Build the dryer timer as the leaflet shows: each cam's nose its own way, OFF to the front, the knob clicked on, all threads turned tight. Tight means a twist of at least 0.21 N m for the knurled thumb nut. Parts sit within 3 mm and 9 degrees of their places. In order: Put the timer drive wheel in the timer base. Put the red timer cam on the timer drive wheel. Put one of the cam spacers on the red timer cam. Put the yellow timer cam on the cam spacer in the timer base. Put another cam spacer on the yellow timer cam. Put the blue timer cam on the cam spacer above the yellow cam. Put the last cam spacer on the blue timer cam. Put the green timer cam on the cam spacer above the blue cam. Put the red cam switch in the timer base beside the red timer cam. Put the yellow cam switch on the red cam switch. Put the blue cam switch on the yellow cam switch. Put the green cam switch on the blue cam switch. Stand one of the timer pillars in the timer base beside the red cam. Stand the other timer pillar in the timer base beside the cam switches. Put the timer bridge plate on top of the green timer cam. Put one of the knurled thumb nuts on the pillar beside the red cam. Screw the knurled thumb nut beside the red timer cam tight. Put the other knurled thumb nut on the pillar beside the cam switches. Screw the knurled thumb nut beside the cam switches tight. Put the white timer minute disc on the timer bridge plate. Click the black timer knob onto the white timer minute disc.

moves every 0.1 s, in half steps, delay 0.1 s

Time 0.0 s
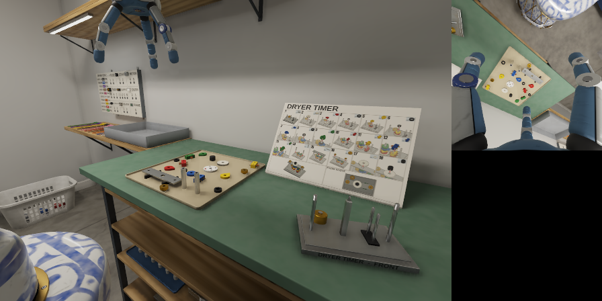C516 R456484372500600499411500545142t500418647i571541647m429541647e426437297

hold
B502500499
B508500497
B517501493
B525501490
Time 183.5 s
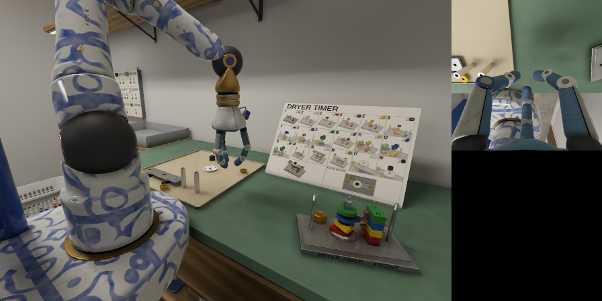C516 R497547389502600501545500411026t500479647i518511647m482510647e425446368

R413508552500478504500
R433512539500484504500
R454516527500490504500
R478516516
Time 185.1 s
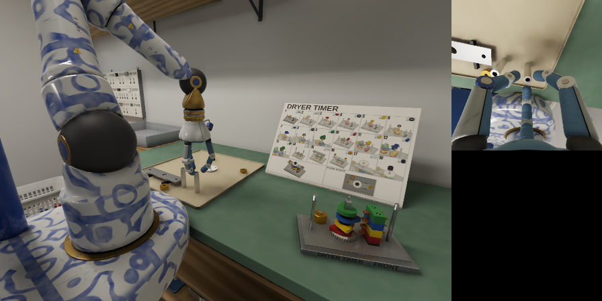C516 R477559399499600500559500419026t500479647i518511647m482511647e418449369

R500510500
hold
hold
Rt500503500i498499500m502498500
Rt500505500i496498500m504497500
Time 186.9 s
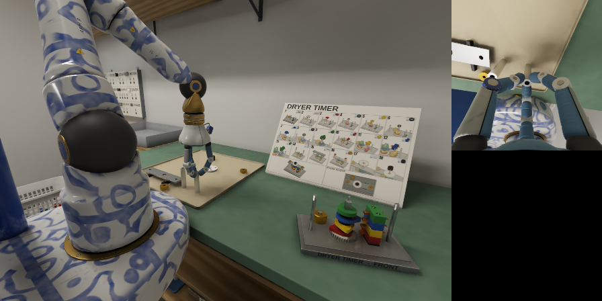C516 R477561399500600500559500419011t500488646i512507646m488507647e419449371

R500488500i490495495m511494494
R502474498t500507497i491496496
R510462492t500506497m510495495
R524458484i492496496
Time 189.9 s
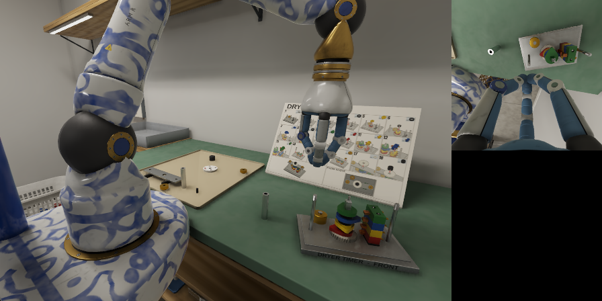C516 R545534351498600500558501419000t500494647i507504647m494504648e470445365

R447542543t500486499i511506499m488507499
R435550553500500498500t500488500
R433550551m493504500
R441546545
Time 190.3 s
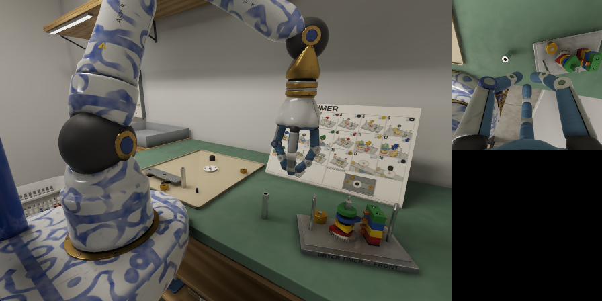C516 R535542360499600500558501419020t500481646i515509646m485509646e463443364

R459540533500500500500
R476534518
R490524508
R496514502
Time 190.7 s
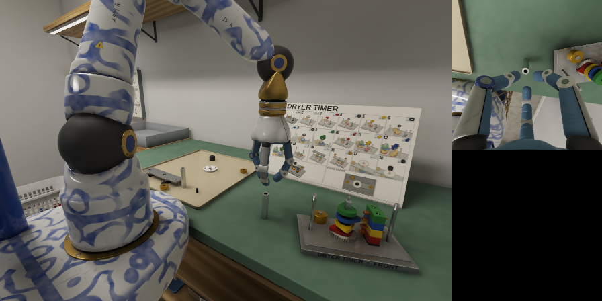C516 R525552367500600500558500419026t500479646i518510646m482511646e459442364

R500506500
R500502500
hold
hold
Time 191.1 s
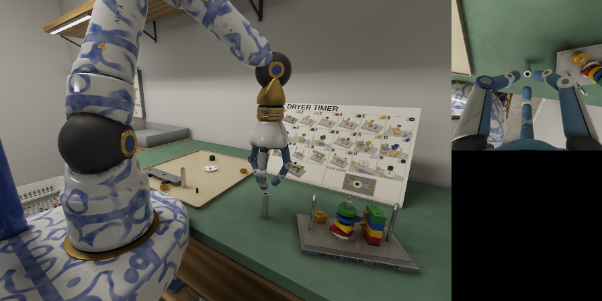C516 R525554367500600500558500419026t500479646i518510646m482511646e459443365

R500508500
R500518498
R500526498
R498530498
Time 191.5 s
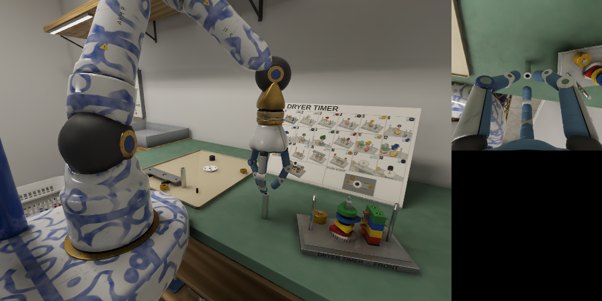C516 R525556367500600500558500419026t500479646i518510646m482511646e460443367

R500528500
R500520500
hold
hold
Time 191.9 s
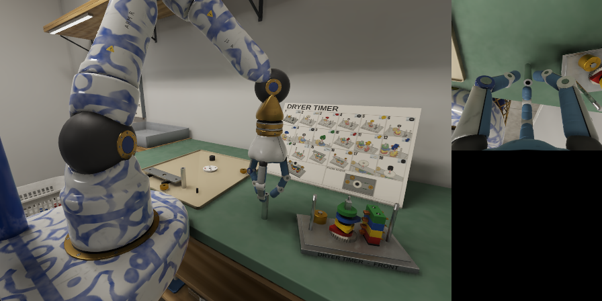C516 R524562367500600500558500419026t500479646i518510646m482511646e464445370

R500500500
Rt500505500i496498500m503498500
hold
Rt500505500i496498500m503498500
Rt500505500i496498500m504498500
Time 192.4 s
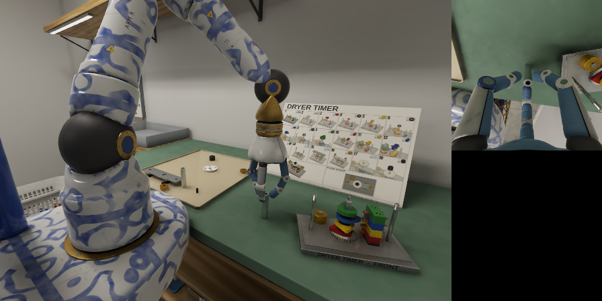C516 R524562367500600500558500419020t500483647i516509646m484510646e464445370

Rt500505500i496498500m504498500
Rt500505500i496497500m504497500
Rt500501500i500499500m500499500
Rt500503498i495497497m504497497
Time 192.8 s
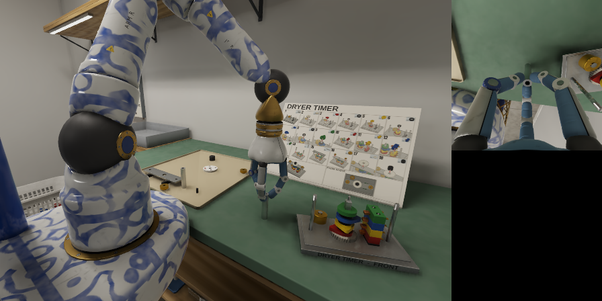C516 R524562367500600500558500419013t500487647i513507647m487508647e464445370

Rt500506496i491495495m509495495
Rt500509495i489494493m511494493
Rt500508496m511494494
hold
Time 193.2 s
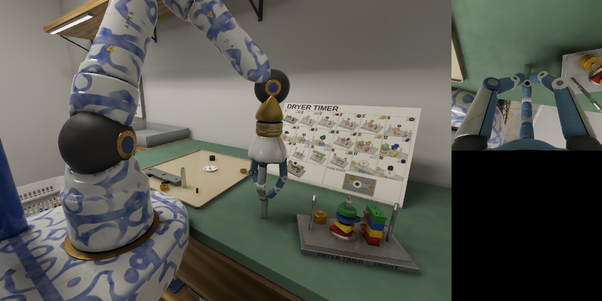C516 R524562367500600500558500419011t500488646i512507646m487507646e464445370

Ri490495495
hold
hold
R500486500t500507497m509495496
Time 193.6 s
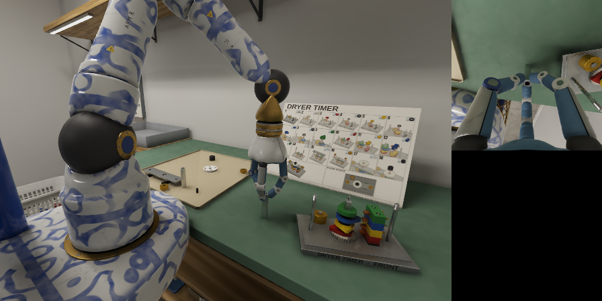C516 R524562367500600500558500419010t500488646i512506646m488507646e464445370

R502470500t500506497i491496495
R508448496i491496496m508496496e478488480
R516430488i492496496
R537426469
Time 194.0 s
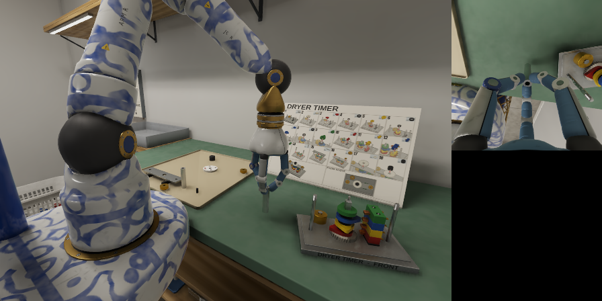C516 R525555367500600500558500419011t500488646i512507646m487507646e460443367

R563428453t500505498
R575434445
R571442447
R557454455i492497496
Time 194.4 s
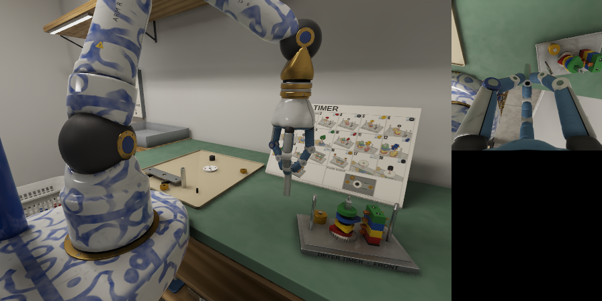C516 R539538357500600500558501419011t500488646i512507646m488508646e466443363

R541470469498498500500
R526490482
R512504492
R504508498
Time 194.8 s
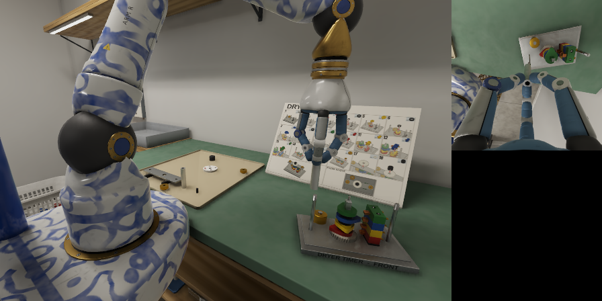C516 R547533351499600500559500419011t500488646i512507646m488508646e472445365

hold
R500502500
hold
hold
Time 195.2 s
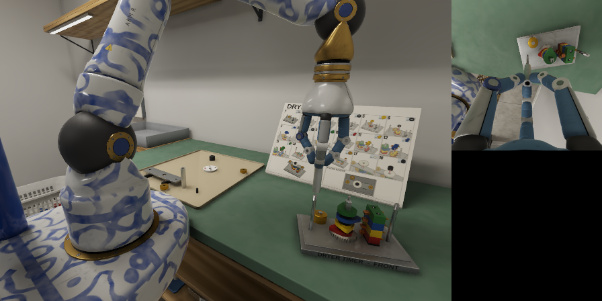C516 R547534350499600499559500419011t500488646i512507646m488508646e472445365

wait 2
R500502500
R498506500502502500500
R498510498
R500512498500500500500
R502514500
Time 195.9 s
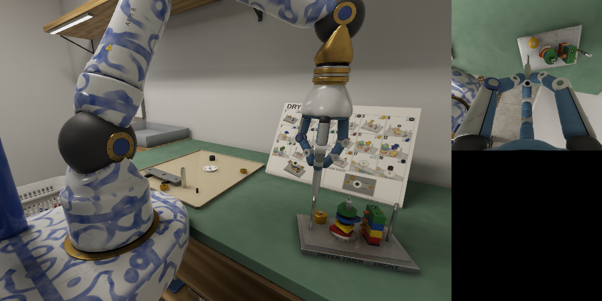C516 R547536350499600500558501419011t500488646i512507646m488508646e472446365

R500512502
R500508500
hold
hold
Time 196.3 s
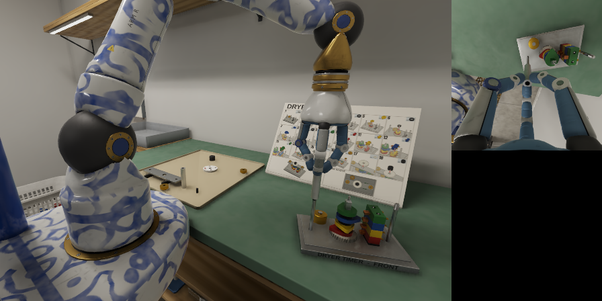C516 R547538350499600500558501419011t500488646i512507646m488508646e473446366

hold
R500512500
R500528500
R500546500
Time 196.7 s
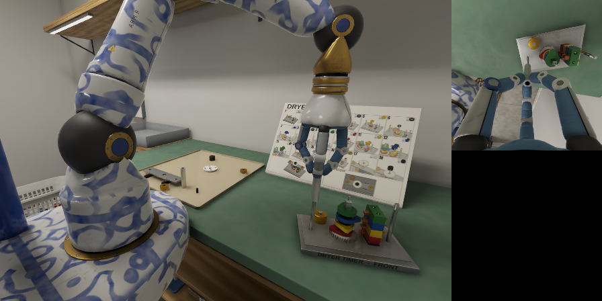C516 R547540350499600500558501419011t500488646i512507646m488508646e474446366

R500560500
R500564500
R500558500
R500540500
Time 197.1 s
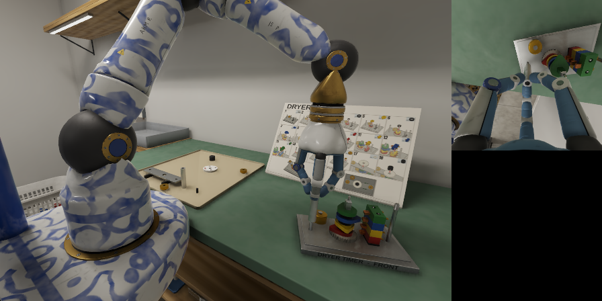C516 R547553350499600500558501419011t500488646i512507646m488508646e479450369

R500524500t500504498i494498497m506497497
R498510500t500501499i498499499m502499499
R498502500t500499500i501500500m499500500e500504506
Rt500499500i501501500m499501500
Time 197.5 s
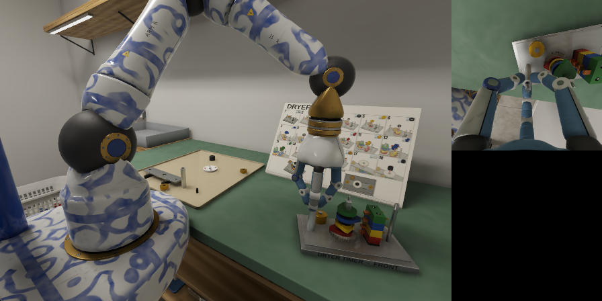C516 R547558350499600500558501419012t500488646i512507646m487508646e482452370

Rt500498500i501501500m498501500
Rt500497500i502501500m498501500
Rt500496500i504502500m497502500
Rt500495500i503502500
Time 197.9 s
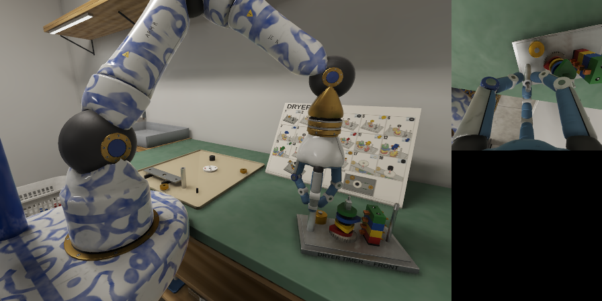C516 R547558350499600500558501419018t500484646i515508646m485509646e482452371

Rm499501500
Rm499500500
hold
Ri501500500
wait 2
R500486500
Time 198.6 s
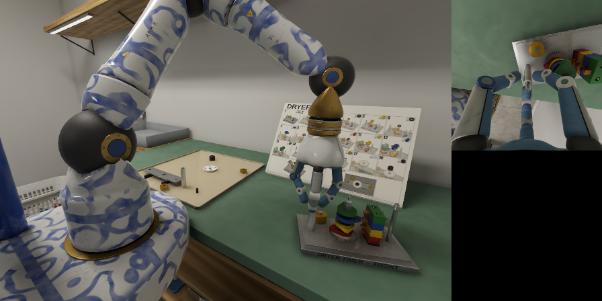C516 R547558350499600500558501419024t500480646i517510646m483510646e482452371

R498472502500498500500
R486456508500492500500
R472448518500486500500t500498500i501501500m499501500
R449462533500474500500
